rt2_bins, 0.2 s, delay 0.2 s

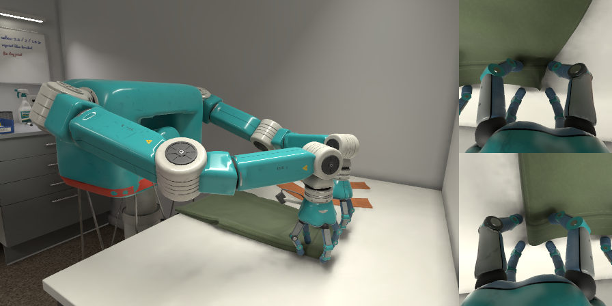R 575 -54 825, 2 9 -100, 79 60 7, 57, tips 0 -35 123, 36 0 124, 0 35 123, -35 0 124. L 594 104 825, -1 -9 -100, -61 79 -7, 56, tips 0 35 123, 35 0 123, 0 -34 123, -34 0 123. Base. Camera 653 -685 1177, -42 88 -21, 90 44 2

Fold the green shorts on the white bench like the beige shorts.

0 127 129 125 128 128 129 140 128 128 128 128 128 128 128 128 128 128 128 128 128 126 125 128 128 128 142 128 128 128 128 128 128 128 128 128 128 128 128 128 128 128
